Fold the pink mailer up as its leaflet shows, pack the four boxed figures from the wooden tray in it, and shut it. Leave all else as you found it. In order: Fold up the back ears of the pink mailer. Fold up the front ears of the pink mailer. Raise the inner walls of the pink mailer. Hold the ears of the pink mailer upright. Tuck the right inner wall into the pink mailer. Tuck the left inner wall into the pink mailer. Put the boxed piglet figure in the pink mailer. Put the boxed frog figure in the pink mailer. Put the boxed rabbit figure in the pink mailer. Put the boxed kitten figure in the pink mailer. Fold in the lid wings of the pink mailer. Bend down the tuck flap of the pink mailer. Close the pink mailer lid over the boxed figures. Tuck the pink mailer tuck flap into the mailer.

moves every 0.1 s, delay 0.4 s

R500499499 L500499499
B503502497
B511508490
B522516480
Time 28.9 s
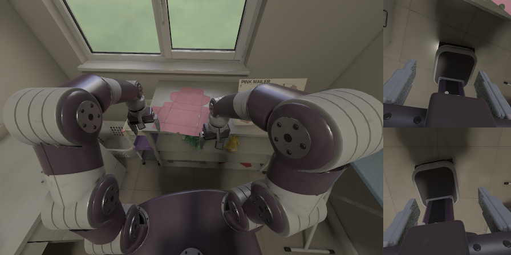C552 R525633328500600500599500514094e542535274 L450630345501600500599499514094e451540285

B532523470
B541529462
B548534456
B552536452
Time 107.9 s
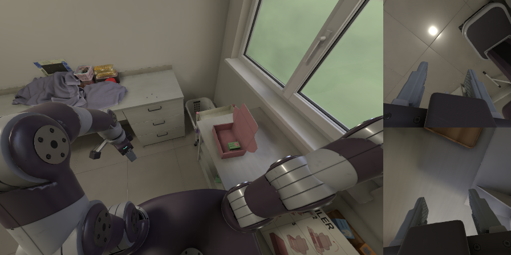C552 R649661287513599488433500426066e593556280 L432640319500600500575500434060e446539268

R525529435497514498500
R523530435497513498500
R521530435497513498500
R520529436497512498500
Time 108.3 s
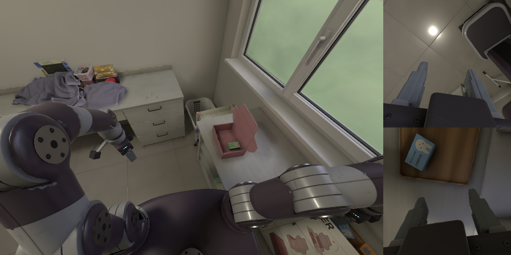C552 R663677258509598485415500448066e609573265 L432640319500600501575500434060e446539268

R515526444498510498500
R510520456498508499500
R505511474498505499500
R501504490
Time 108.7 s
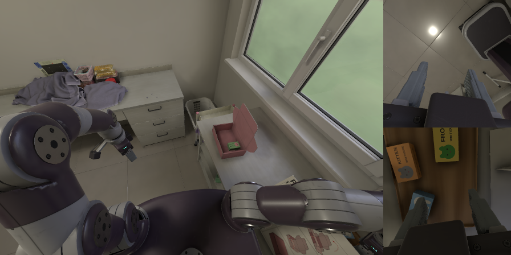C552 R673689231507598480407500464066e616590251 L432640319500600501575500434060e446539268

hold
hold
hold
hold
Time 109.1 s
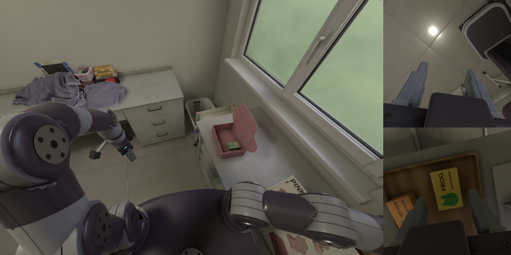C552 R677696217506597478404500473066e618600245 L431640319500600501575501434060e446539269

hold
R499499501
hold
hold
hold
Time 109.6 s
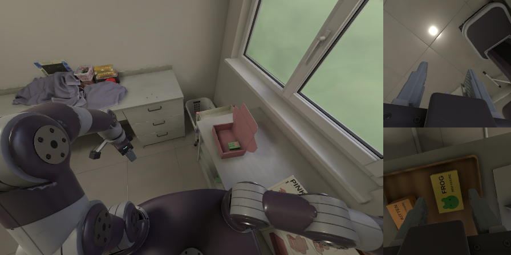C552 R677697216506597477404500473066e618600245 L432640319500600501575501434060e446539268

R500504498500499500500
R500509496499498500500
R500515496
R500517498e504513498 Le500501500
R499519500
R499518501
R500511501500500499500
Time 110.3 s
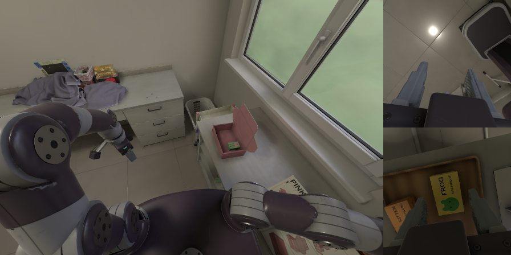C552 R677699215506597477404500472066e619604244 L432640319500600501575501434060e446539268

R500504501500500499480
hold
R499499500
hold
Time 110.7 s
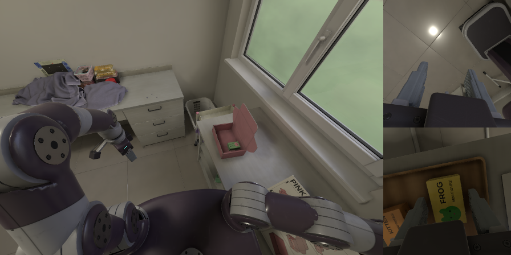C552 R677707215506597477404499472066e619609244 L432640319500600501575501434060e446539268

R499495500
R499480501
R498462502500499500500
R495452510500497500500
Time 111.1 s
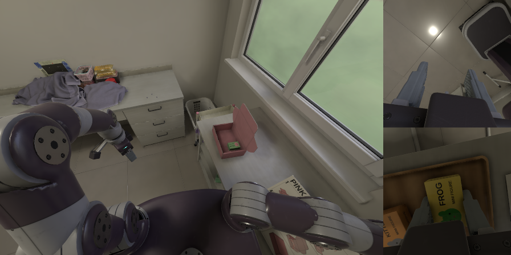C552 R677708215507597477404500472047e620610244 L432640319500600501575501434060e446539268

R492450520500495500500
R487452533500494501500
R483455545501494501500
R478458557501494501500
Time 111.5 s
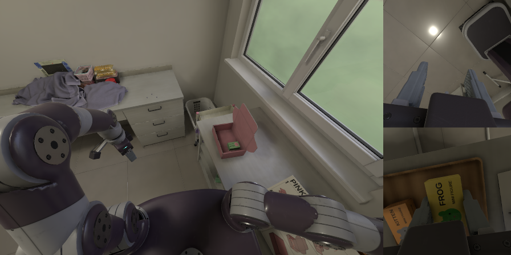C552 R677698216507597477404500471047e619603244 L431640319500600501575501434060e446539268

R475460565501494501500
R472463571501494501500
R469468574501494501500
R468473574501494502500
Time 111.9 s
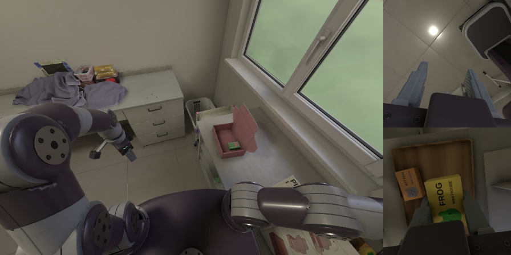C552 R671677234510597478408501462047e612576255 L432640319500600501575501434060e446539268

R467476573501493502500
R467481568501492501500
R466486563501492501500
R463489559501489501500
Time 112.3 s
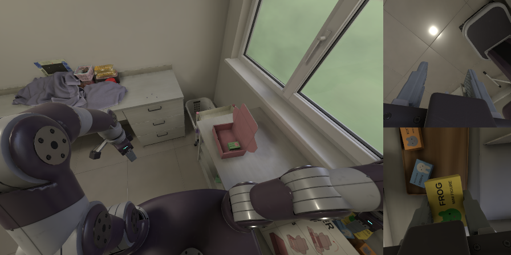C552 R661665260511597479411501455047e603564267 L432640319500600501575501434060e446539268

R458491557501485502500
R453493554502484502500
R448495551502484501500
R444497544501482501500
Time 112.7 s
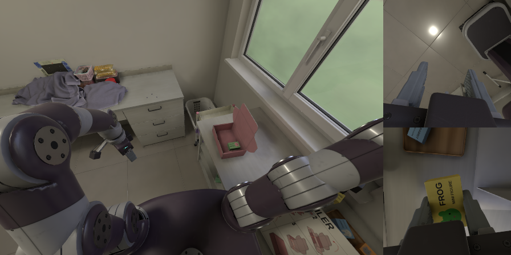C552 R648658287513597481417500445047e592555280 L432640319500600501575501434060e446539268

R442499535501481502500
R437504526502480504500
R431509519502479504500
R428513516502478504500
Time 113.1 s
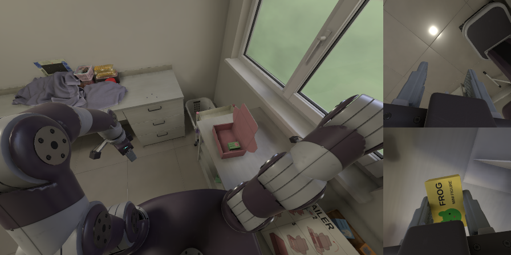C552 R628655309516597485431500427047e580550289 L432640319500600500575501434060e446539268

R430515517502478504500
R437516524502477504500
R445517533501476503500
R454519544500474502500
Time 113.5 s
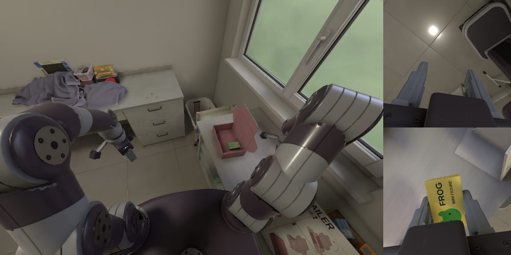C552 R602657320517598491455500411047e567546291 L432640319500600500575501434060e446539268

R462521554500474502500
R473521560501481500500
R484521562501490498500
R491520564502495497500
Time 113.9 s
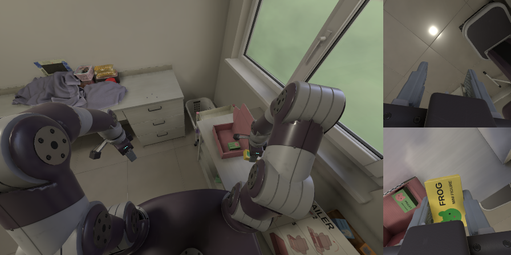C552 R575665334516599498492499400047e555549301 L432640319500600501575501434060e446539268

R495520565502496497500
R499520567502496497500
R503520567502496497500
R507517559502497497500
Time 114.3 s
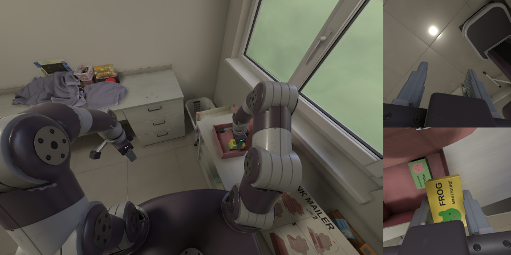C552 R568674359519598501510499401047e551560318 L432640319500600501575501434060e446539267

R509513547502497498500
R506506526
R503501509501499499500
R500499501501500499500
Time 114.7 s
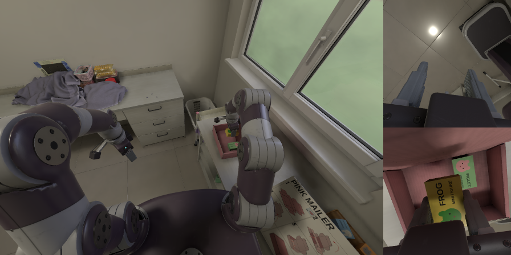C552 R568682383522597502515499401047e550574330 L432640319500600501575501434060e446539267

hold
hold
R503515499501499500500
R505530499
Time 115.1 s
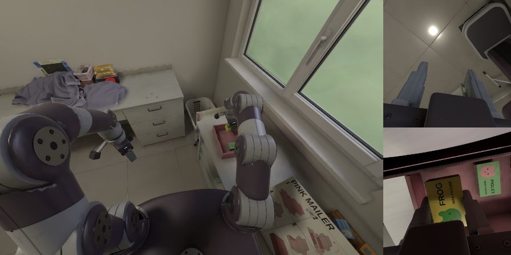C552 R570685392524597503516499401047e551584336 L432640319500600501575500434060e446539267

R504540499
R502540500
R500534499
R499526499
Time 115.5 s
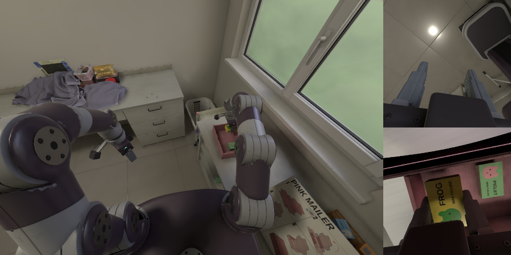C552 R571691392524597504517500401047e552588338 L432640319500600500575500434060e447539267

R499516499
R500509499
hold
R500500499
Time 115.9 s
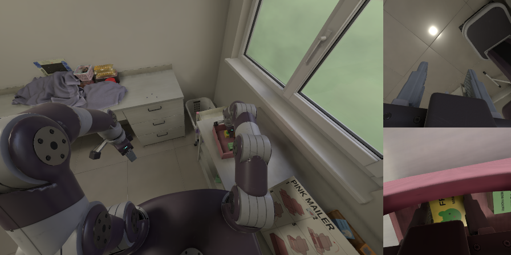C552 R571704392524597504517500401047e552598340 L432640319500600500575500434060e446539267

hold
hold
hold
hold
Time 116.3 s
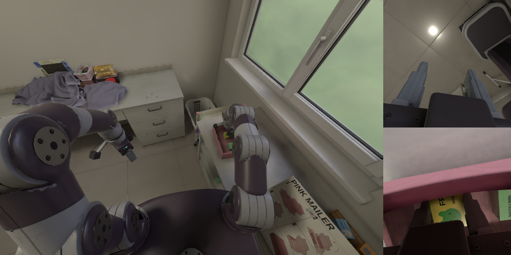C552 R571708392524597504517500401047e552602341 L432640319500600500575500434060e446539267

R500498498
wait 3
R500500499
R500501499500500500509
R500501499
hold
hold
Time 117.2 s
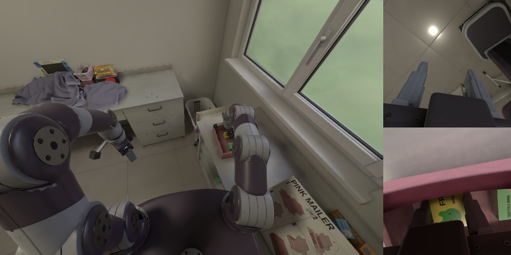C552 R571708392524597504517500401047e552602341 L432640319500600500575500434060e446539267

R500497499
R500485499
R499469499
R497451498
R495440493500500500503
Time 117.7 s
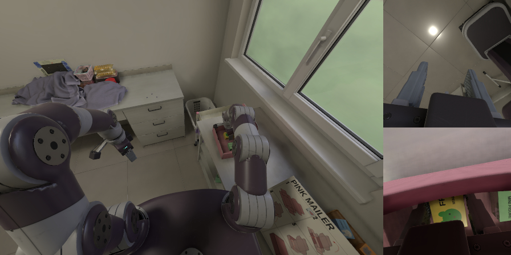C552 R572709392524597504517500401056e552602341 L432640319500600500575500434060e446539267

R493436478499500501500
R492438462499500502504
R493443445499500502500
R496448434499499502503
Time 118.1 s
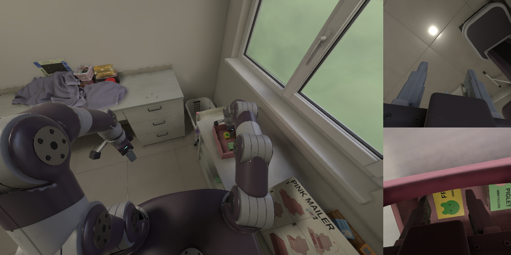C552 R571694392524597505517501401056e551587337 L432640319500600500575500434060e446539267

R503456431
R512465434498500501504
R526471435
R538475436498500501503
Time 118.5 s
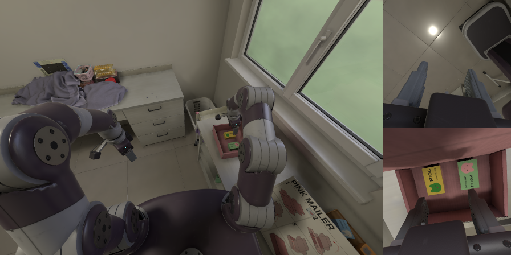C552 R568672379522597506518502402063e550567325 L432640319500600500575500434060e446539267

R547481440498500501500
R552487445498501501504
R557495455498505502500
R563502465498509502504
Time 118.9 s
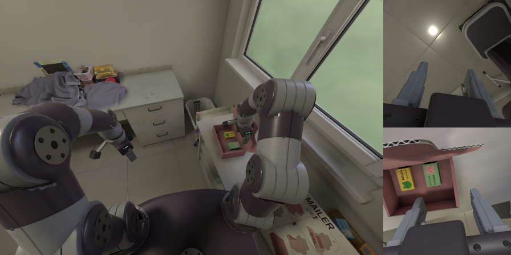C552 R575655349520598506519502402073e553545297 L432640319500600500575500434060e447539268

R569508473498511503500
R574512476499511503503
R573515473499510502500
R568517469499508500503
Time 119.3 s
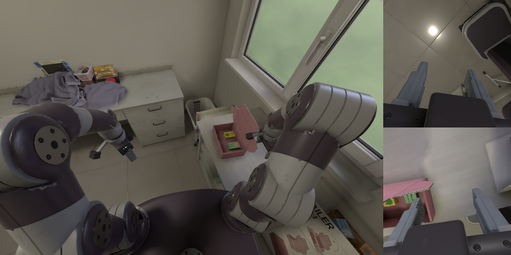C552 R598651329517598504515502401082e562543288 L432640319500600501575500434060e446539268

R564519464499506498500
R561522461499504497504
R559527457500503497500
R557530454500503497500
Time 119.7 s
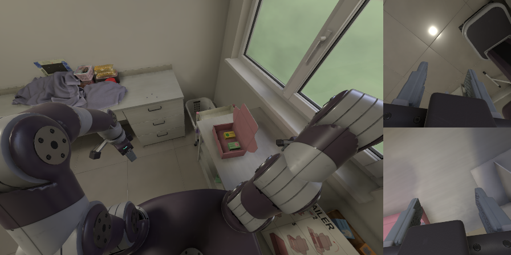C552 R623655319512599501502501400084e576548289 L432640319500600500575500433060e446539268

R553531452499503497500
R548532450499502496500
R543532448499502496500
R539532445499502495500
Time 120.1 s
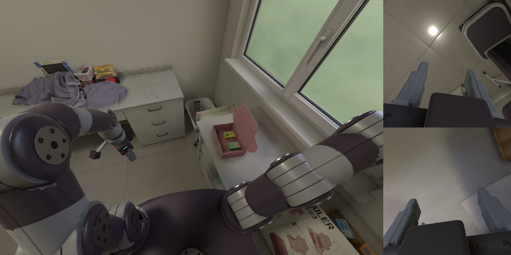C552 R649665304513599500495501400091e594559285 L432640319500600501575500434060e446539268

R536533442499502495500
R533534441499501495500
R526530448499501495500
R518524458499501496500
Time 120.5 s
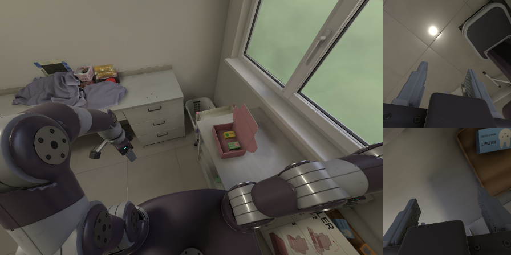C552 R671680281517599499491501400091e612577273 L432640319500600501575500434060e446539268

R509513476
R503505491500500498500
R500500498
hold
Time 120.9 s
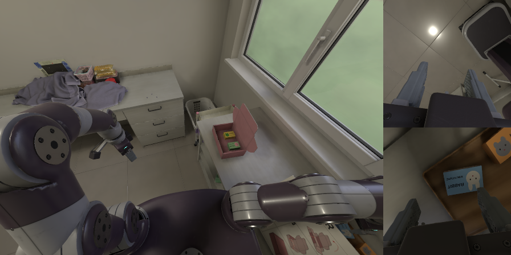C552 R683694259522598498490501401091e618592261 L431640319500600501575500434060e446539268

R499502500
R499514499499500500500
R499525499
R499527499499499499500
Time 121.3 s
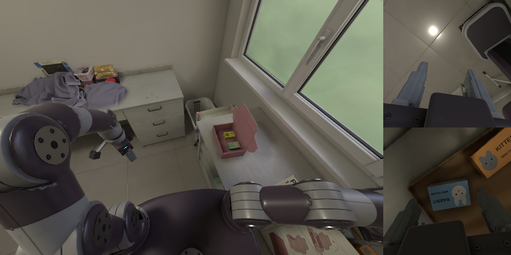C552 R685696255524597498489501401091e619593260 L432640319500600501575501434060e446539268

R499521499e506515500 Le500501500
R499511500
R499504500500500500480
hold
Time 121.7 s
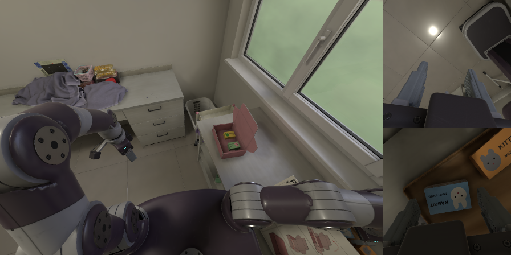C552 R685703254524597497489500401091e620600260 L432640319500600501575501434060e446539268

hold
hold
R499496500
R499479501
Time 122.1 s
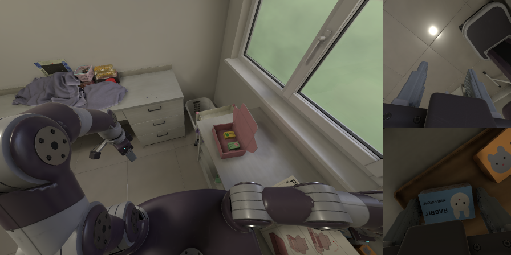C552 R685708254524597497490500400074e621602260 L432640319500600501575500434060e446539268

R497459502
R490443511500499501500
R480437521500499503500
R470438533500498504500
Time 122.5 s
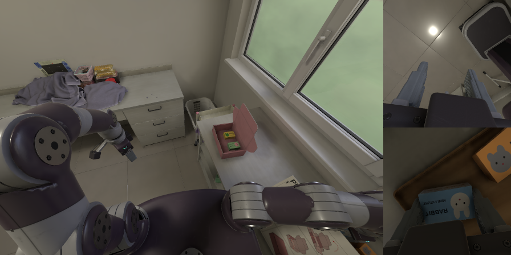C552 R684705254524597497490500400073e620600260 L431640319500600501575501434060e446539268

R463444541501498504500
R459452545501497504500
R458459545500495503500
R456464547500493503500
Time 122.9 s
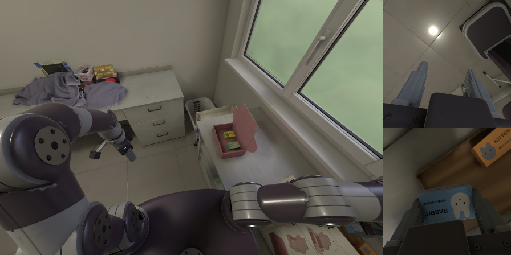C552 R680684260522597497491499400073e616583262 L432640319500600501575501434060e446539268

R454468548500492502500
R452471550500492502500
R449474551501491502500
R447478550501491502500
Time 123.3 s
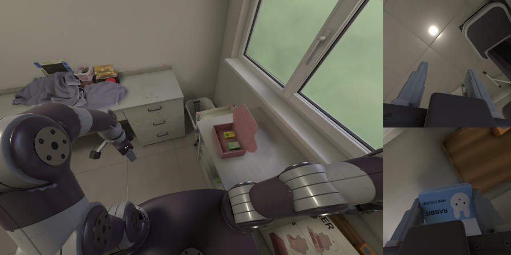C552 R663665278519598499497499400073e603563272 L432640319500600501575501434060e446539268

R445481549500491501500
R443484545500493501500
R441487541501494501500
R437489535501495502500
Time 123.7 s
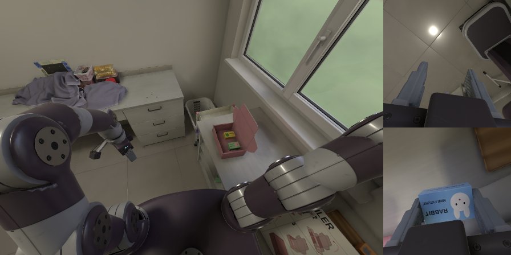C552 R644654299518598501509499400073e587550280 L432640319500600500575501434060e446539268

R433491531
R432493530501498501500
R434496531501498501500
R437502535
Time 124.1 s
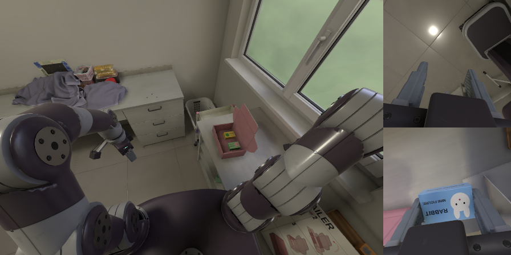C552 R617647319517598502520499402073e568542285 L432640319500600500575501434060e446539268

R440509540
R443518544
R445525548
R450531550
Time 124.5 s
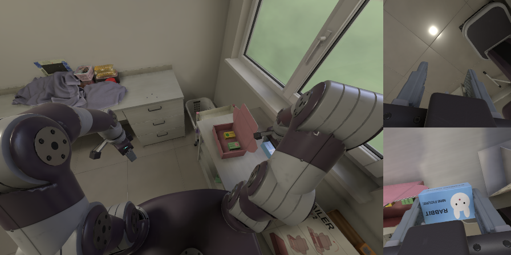C552 R593646331518598503522499402073e558540286 L432640319500600500575501434060e447539268

R458535552
R469537554501501500500
R479538555502501498500
R485541556503502497500
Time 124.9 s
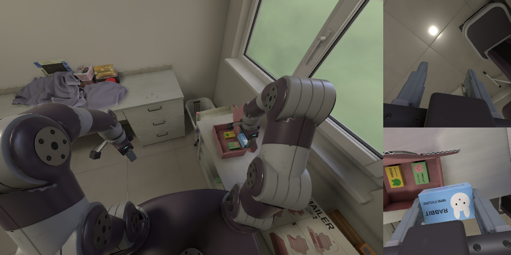C552 R570654349517598502522498402073e552545298 L432640319500600501575501434060e446539268

R487543554503503496500
R490539547502502496500
R492532537502502497500
R496518521
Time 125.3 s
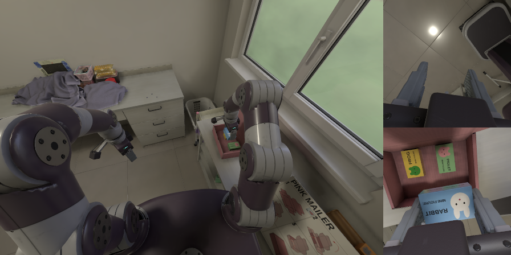C552 R558672374520598502520498402073e546565324 L432640319500600501575501434060e447539267

hold
R500499501
hold
R499501500
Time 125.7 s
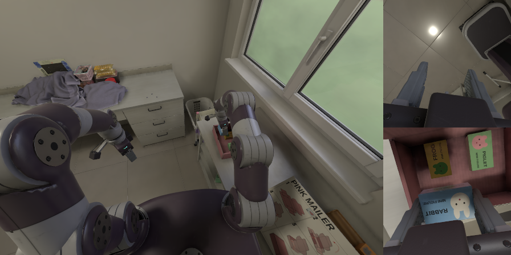C552 R555686389524597502516498401073e542582335 L432640318500600500575500434060e447539267

R499513500502499500500
R500527500
R500536500
R500539499
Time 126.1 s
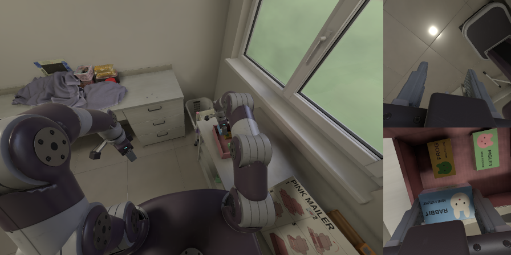C552 R555686390524597503517499401073e542582336 L432640319500600501575500434060e447539267

R500535499501500500500
R500527499
R500516500
R500508499
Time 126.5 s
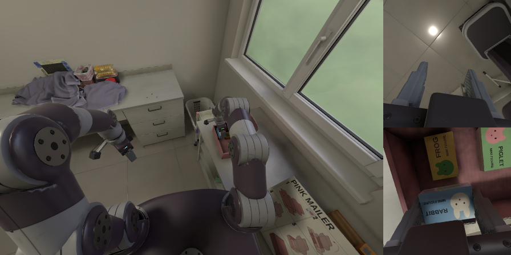C552 R555698390524597505517500402073e542589338 L432640319500600500575500434060e447539267

hold
R500500499
hold
hold
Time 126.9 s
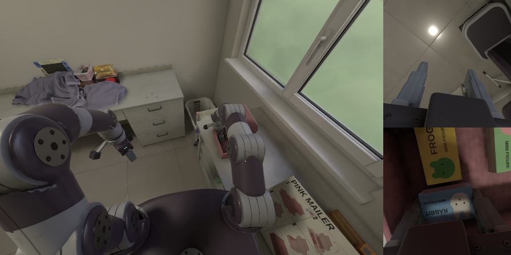C552 R555708390524597505517501402073e542599340 L432640319500600500575500434060e447539267

R500500499500500500508
hold
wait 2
R500491499
R500477499
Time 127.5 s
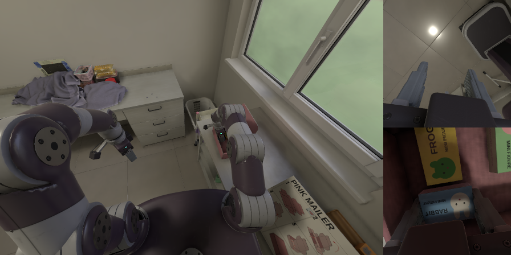C552 R555708390524597505517501402081e542600340 L432640319500600500575500434060e447539267

R499460498
R498446497500499500500
R501438489500499501500
R507435476499498501500
